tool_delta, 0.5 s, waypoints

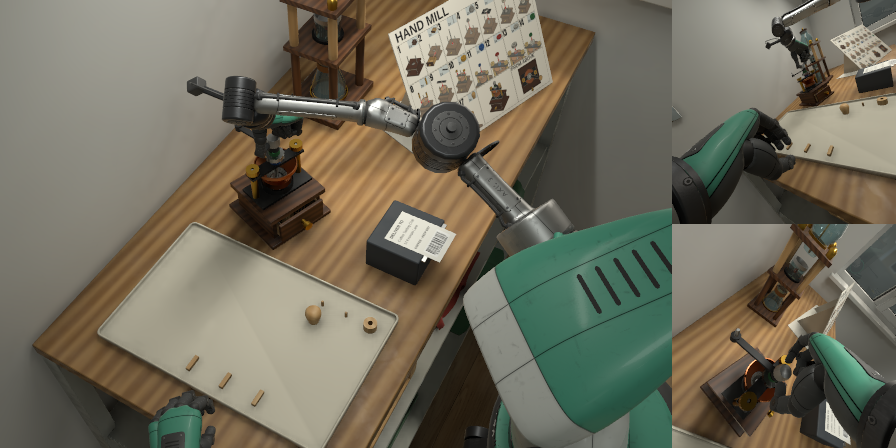R -122 956 963, -1 100 1, 48 0 88, 19, tips 17 23 106, 17 71 108, 7 44 69, -10 40 61, -22 40 54. L -201 1036 453, 13 83 54, 20 51 -84, 16, tips 15 -32 124, 21 -62 125, 4 -62 125, -13 -63 122, -28 -65 109. Base. Camera 2004, -1 78 63, 100 1 0

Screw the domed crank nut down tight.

R502503496500500430500t500500500i500500500m500500505r500500504l501500503 L500500500500500500501t500500500i500500500m500499500r500499500l500501500 B500500500
